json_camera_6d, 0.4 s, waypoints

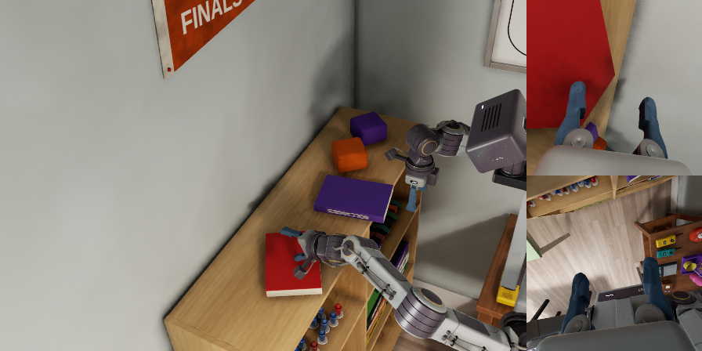R 393 54 1441, 10 77 63, 51 -59 63, 72. L 78 184 1512, -60 3 80, -43 -85 -29, 72. Base. Camera 1189, -10 -77 -63
{"right": {"position": [0.393, 0.054, 1.441], "rotation": [-0.855, -0.260, 0.448, 0.509, -0.586, 0.630], "gripper": 0.072}, "left": {"position": [0.078, 0.184, 1.512], "rotation": [-0.674, 0.520, -0.525, -0.434, -0.854, -0.288], "gripper": 0.072}, "base": [0.000, 0.000, 0.000]}

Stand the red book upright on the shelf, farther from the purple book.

{"right": {"position": [0.393, 0.054, 1.441], "rotation": [-0.855, -0.260, 0.449, 0.509, -0.585, 0.631], "gripper": 0.072}, "left": {"position": [0.095, 0.198, 1.513], "rotation": [-0.677, 0.517, -0.524, -0.431, -0.855, -0.287], "gripper": 0.072}, "base": [0.000, 0.000, 0.000]}
